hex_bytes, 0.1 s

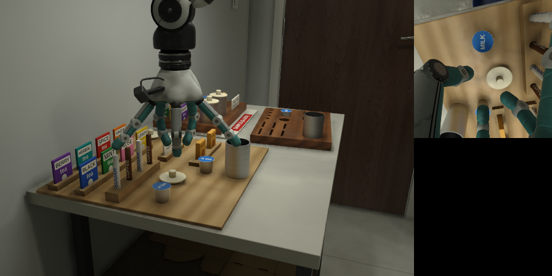R -57 263 726, 1 100 0, -8 0 100, 50, tips 0 -33 147, 111 -36 131, 19 27 147, -19 27 147, -112 -37 129. Base. Camera 1174, 0 33 95, 100 -1 0

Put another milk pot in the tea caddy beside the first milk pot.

8657648927FF808832AFC800800800800800800800800800800800800800800800800800800
